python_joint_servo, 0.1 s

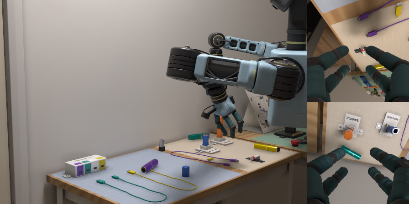R joints 124 85 -111 108 -82 100 124, 406 -408 229, 0 2 -100, 17 98 2, 37, tips 19 -27 131, 19 27 131, -19 25 131, -19 -26 131. L joints 99 14 -104 114 -69 55 49, 265 -97 137, -29 -34 -90, 74 -67 1, 26, tips 19 20 131, 19 -22 131, -19 -22 131, -19 21 131. Torso joints 662. Base. Camera -50 1586 536, 34 -92 -17, -94 -35 1
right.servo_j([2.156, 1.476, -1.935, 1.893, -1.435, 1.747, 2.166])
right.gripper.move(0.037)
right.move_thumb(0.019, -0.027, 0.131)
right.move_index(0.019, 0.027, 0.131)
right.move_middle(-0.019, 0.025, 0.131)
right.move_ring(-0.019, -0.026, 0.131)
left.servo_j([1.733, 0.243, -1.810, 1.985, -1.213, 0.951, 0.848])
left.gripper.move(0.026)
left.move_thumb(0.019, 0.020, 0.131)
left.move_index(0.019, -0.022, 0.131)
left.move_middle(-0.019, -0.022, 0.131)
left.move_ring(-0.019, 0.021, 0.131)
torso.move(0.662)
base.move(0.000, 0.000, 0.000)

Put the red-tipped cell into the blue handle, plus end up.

right.servo_j([2.168, 1.474, -1.917, 1.865, -1.442, 1.792, 2.140])
right.move_index(0.019, 0.026, 0.131)
left.servo_j([1.692, 0.083, -1.887, 1.976, -1.392, 0.698, 1.195])
left.gripper.move(0.017)
left.move_thumb(0.019, 0.019, 0.131)
left.move_index(0.019, -0.019, 0.130)
left.move_middle(-0.019, -0.019, 0.130)
left.move_ring(-0.019, 0.018, 0.130)
